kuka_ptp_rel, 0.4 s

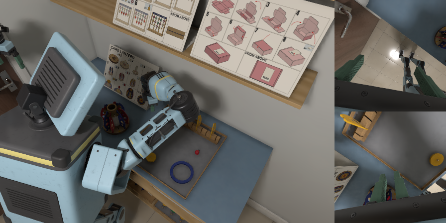R joints 135 41 -124 101 -74 71 111, 500 -241 203, 1 1 -100, -87 -50 -1, 18. L joints 167 66 -114 100 -63 116 -145, 377 414 463, 0 1 -100, 0 -100 -1, 110. Torso joints 463. Base. Camera -287 -539 1157, 63 17 -76, 26 -97 0

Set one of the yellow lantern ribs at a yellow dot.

R: PTP_REL {A1 -0.08, A2 10.61, A3 -0.21, A4 -3.81, A5 -2.46, A6 3.78, A7 -23.10}
L: PTP_REL {A1 0.13, A2 -0.01, A3 0.06, A4 -0.09, A5 0.02, A6 0.11, A7 -0.04}
